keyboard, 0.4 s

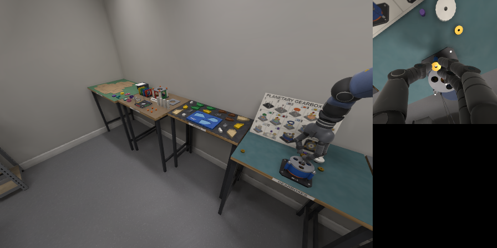R 613 518 492, -1 100 0, 32 0 -95, 12, tips 0 -18 176, 15 16 177, -15 17 178. Base. Camera 615, 0 56 83, 100 1 0

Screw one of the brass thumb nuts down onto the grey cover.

> d1 f1 k1 e44 x12
